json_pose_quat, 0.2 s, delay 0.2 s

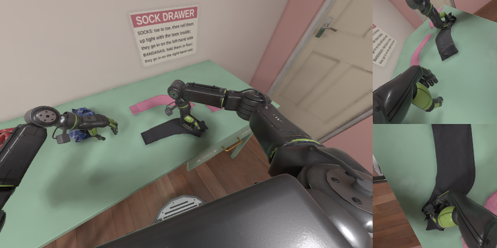R 427 -192 212, -58 -63 -51, 34 37 -86, 0, tips 17 45 122, 24 59 126, 4 56 125, -12 52 122, -27 54 110. L 507 225 232, 1 0 -100, -39 92 0, 38, tips 15 -20 124, 21 -73 125, 4 -73 126, -12 -73 122, -28 -76 109. Base. Head -18 52. Camera 95 -22 723, 58 -19 -79, -31 -95 0
{"right": {"position": [0.427, -0.192, 0.212], "rotation": [0.182, -0.314, -0.809, 0.463], "gripper": 0.000, "thumb": [0.017, 0.045, 0.122], "index": [0.024, 0.059, 0.126], "middle": [0.004, 0.056, 0.125], "ring": [-0.012, 0.052, 0.122], "little": [-0.027, 0.054, 0.110]}, "left": {"position": [0.507, 0.225, 0.232], "rotation": [0.005, -0.199, 0.980, -0.001], "gripper": 0.038, "thumb": [0.015, -0.020, 0.124], "index": [0.021, -0.073, 0.125], "middle": [0.004, -0.073, 0.126], "ring": [-0.012, -0.073, 0.122], "little": [-0.028, -0.076, 0.109]}, "base": [0.000, 0.000, 0.000], "head": [-0.313, 0.908]}

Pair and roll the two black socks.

{"right": {"position": [0.428, -0.190, 0.209], "rotation": [0.189, -0.310, -0.799, 0.479], "thumb": [0.019, 0.070, 0.109], "index": [0.020, 0.039, 0.118], "middle": [0.004, 0.047, 0.121], "ring": [-0.012, 0.051, 0.122], "little": [-0.027, 0.053, 0.110]}, "left": {"thumb": [0.015, -0.021, 0.124], "middle": [0.004, -0.074, 0.125]}, "base": [0.000, 0.000, 0.001]}
